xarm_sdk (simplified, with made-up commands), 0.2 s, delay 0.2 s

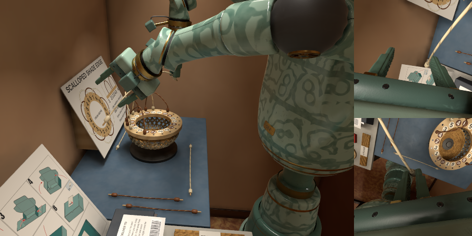R 407 -148 390, 7 3 -100, 32 -95 -1, 11. L 595 -27 386, 61 -50 -61, -63 16 -76, 69. Base. Camera 575 649 651, -19 -87 -46, -98 21 3
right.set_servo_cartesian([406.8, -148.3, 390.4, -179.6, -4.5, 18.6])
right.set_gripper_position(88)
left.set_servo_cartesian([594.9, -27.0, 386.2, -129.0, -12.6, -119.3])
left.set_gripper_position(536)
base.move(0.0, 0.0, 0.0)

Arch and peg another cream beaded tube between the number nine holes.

right.set_servo_cartesian([408.3, -146.4, 391.2, -179.4, -4.7, 19.2])
right.set_gripper_position(0)
left.set_servo_cartesian([595.3, -27.5, 385.6, -128.9, -12.6, -119.3])
left.set_gripper_position(656)
base.move(-0.1, 0.1, 0.0)
